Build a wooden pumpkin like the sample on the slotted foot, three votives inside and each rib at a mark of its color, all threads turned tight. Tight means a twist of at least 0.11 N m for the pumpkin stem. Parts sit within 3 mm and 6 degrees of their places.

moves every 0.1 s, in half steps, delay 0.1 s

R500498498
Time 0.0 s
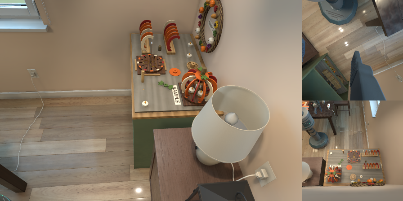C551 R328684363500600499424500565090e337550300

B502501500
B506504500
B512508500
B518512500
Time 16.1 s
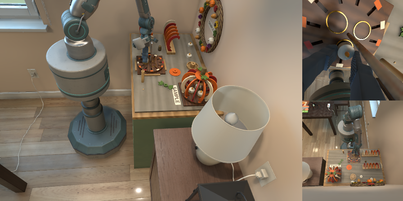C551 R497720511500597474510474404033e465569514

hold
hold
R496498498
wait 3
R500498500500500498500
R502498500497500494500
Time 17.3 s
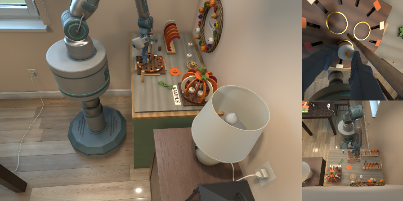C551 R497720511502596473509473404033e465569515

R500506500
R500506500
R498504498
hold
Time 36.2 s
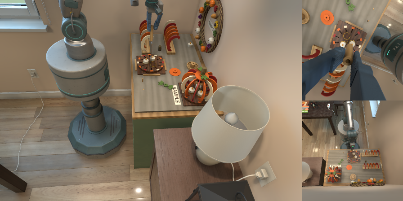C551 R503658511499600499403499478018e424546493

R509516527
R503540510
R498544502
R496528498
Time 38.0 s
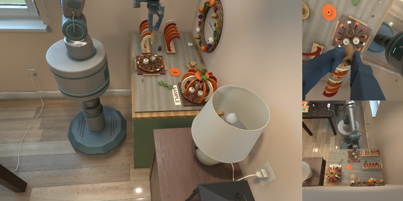C551 R505665516499600500403499478018e430548495

R496508500
R496506498
R498506498
R500506498
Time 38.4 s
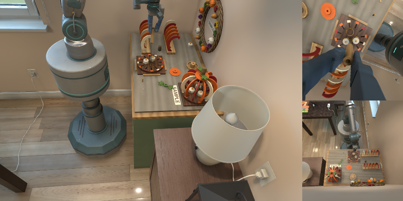C551 R505667517498600501403498478018e431548496

R500508500
R498508500
R496508498
R496506498
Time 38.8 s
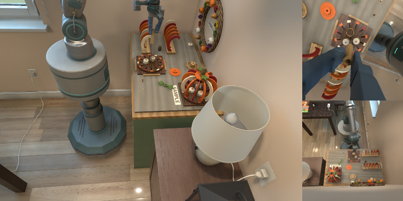C551 R505669517498600501403498478018e433548496

R498504498
hold
hold
hold
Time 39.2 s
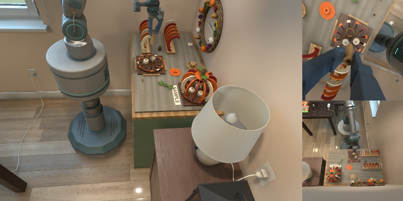C551 R505671516498600501403498478018e433549496

R498522500
R496550500
R498570500
R498574500
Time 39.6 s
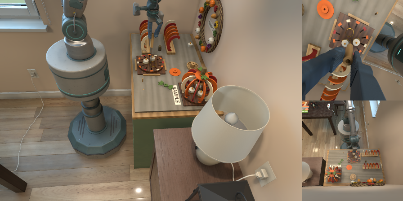C551 R505678517498600500403498478018e437550497

R496578498
R496578498502500498500
R496578498
R498574500
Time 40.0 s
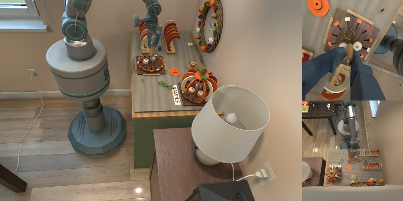C551 R505695516498600501403499478018e448555500

R498562500
R496546500
R496524498
hold
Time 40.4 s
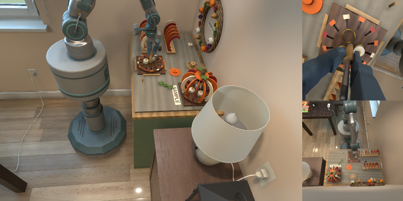C551 R505708517499600501402499478018e458561503

hold
R498500498500500500510
hold
hold
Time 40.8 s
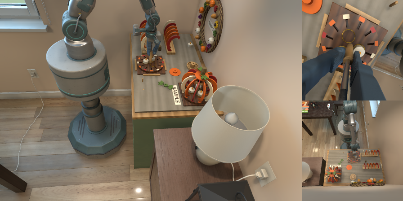C551 R504708517499600501402499478025e459562503

hold
R498496500
R496494498
R494490499
R494466499
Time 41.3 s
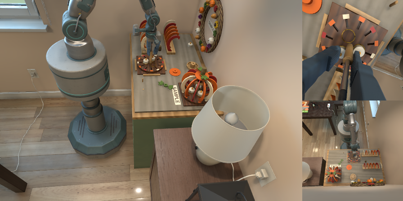C551 R504708517499600501402499478028e459562503

R498438498
R498408498
R500390498
R500382500
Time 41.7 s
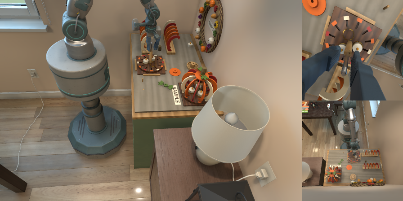C551 R504696516499600501402499478028e450556500

R508390499500504500500
R536422502500514500500
R569462503502528498515
R595504506504538498500
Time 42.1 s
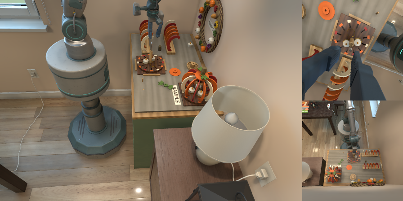C551 R507674517500600502402500482028e437550497

R605534507504542498500
R605552507504542496500
R601560506506542495500
R597564506506540495500
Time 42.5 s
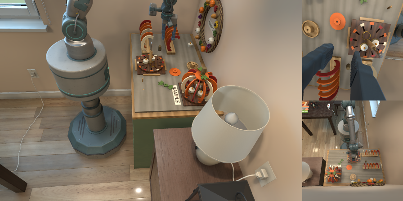C551 R529680518501600503401501512043e454558499

R595568506506540495500
R595570506505538493500
R593572505505538493500
R591576505506538495500
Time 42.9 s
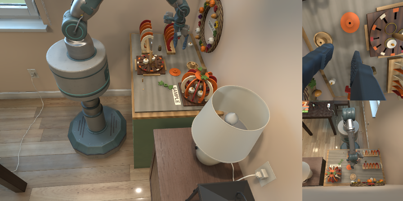C551 R550694520504600506409502540043e473572501

R589578505508536495500
R585578505508534495500
R575574504506532495500
R555560505504524498500
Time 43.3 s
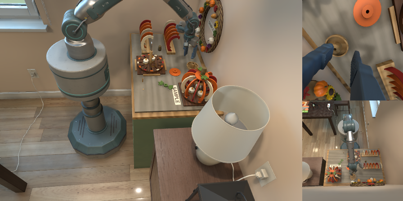C551 R570711521508599508423501563043e488591502

R534544503504514498500
R516522500502508496500
R504506500
hold
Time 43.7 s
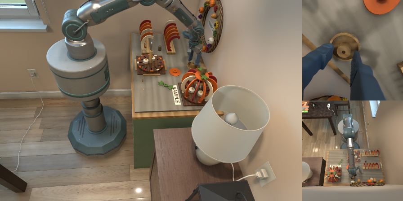C551 R578721522509599509432500573043e494603503

hold
R502504500
R504508500
R502516500500500502500
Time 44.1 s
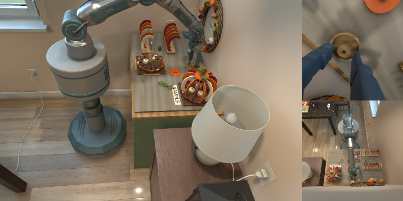C551 R579721522510599509432500573043e495603503

R500520500
R498518498
R498512498
R498508498
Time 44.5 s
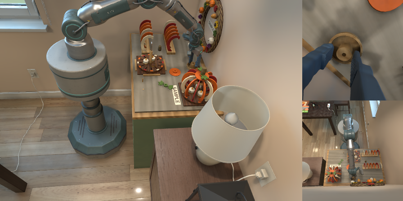C551 R579726522509599509432500573043e496607503

R500504498
hold
R500496498502500500460
R498496498502500500460
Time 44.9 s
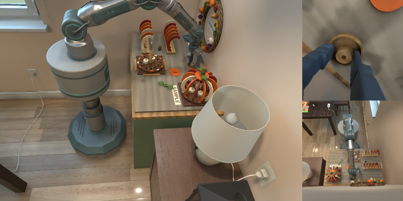C551 R580727522509599509432500573043e497608503

R498498498500500498460
hold
hold
hold
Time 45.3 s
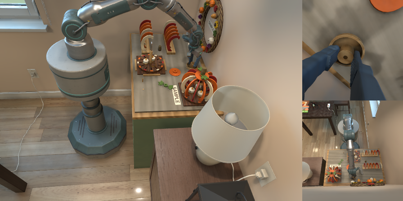C551 R580727522510599510432500573030e497608503

hold
R498498500500500500500
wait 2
R494476499
R486452499
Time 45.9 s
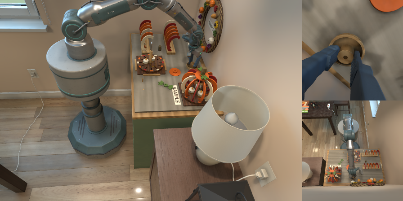C551 R580727522509599510432500573030e497608503

R460432498
R429424497
R411418497
R403418498
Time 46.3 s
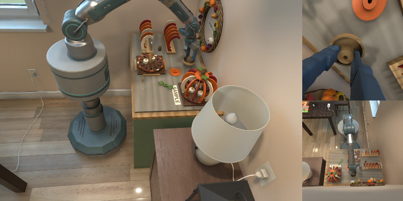C551 R569713522511599510432500573030e490594502

R401420498
R401422500
R400422500
R397424498
